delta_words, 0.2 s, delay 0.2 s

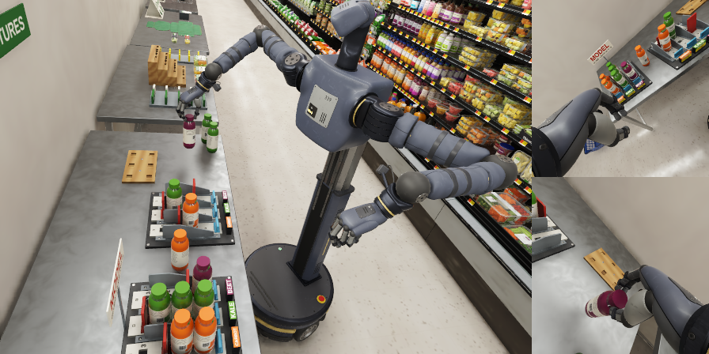R -230 692 1323, 1 100 0, -89 1 -46, 32, tips 15 22 124, 24 69 125, 6 69 125, -10 43 56, -22 42 51. L 301 602 590, 1 100 0, 99 -1 16, 18, tips 15 -30 124, 24 -64 125, 6 -63 125, -10 -41 66, -21 -39 59. Base. Camera 921, 9 59 80, 99 -16 0

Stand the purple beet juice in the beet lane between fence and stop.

R right 44 up 9 near 89 cw 15 close 15t503530490i498485496m499485494r500500500l501499501 L down 1 near 1 tipaway 0 open 1t500501500i500500500m500500500r500500500l500500500 B500500500
